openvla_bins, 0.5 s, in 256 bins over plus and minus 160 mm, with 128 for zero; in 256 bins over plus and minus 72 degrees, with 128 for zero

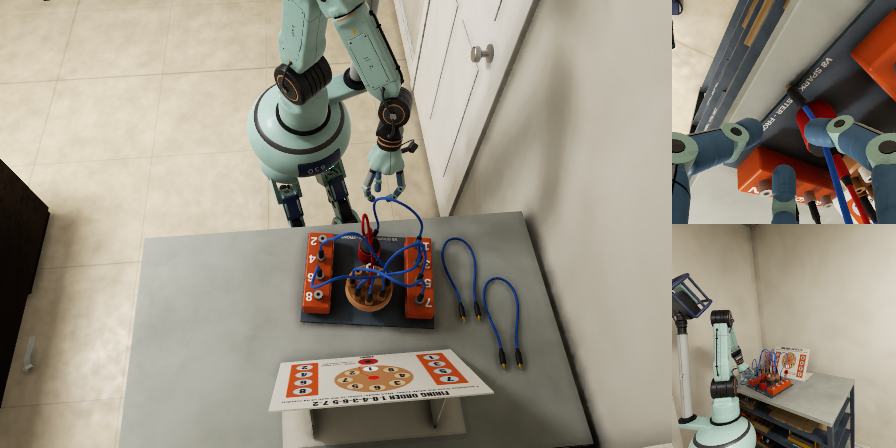R 115 -79 1275, -8 74 67, 12 67 -73, 34, tips 0 -25 147, 21 13 147, -22 13 146. Base. Camera 1213, 0 -49 -87

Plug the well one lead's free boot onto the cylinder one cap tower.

127 129 129 129 132 130 60 128 128 128 128 128 128 128 128 128 128 128 128
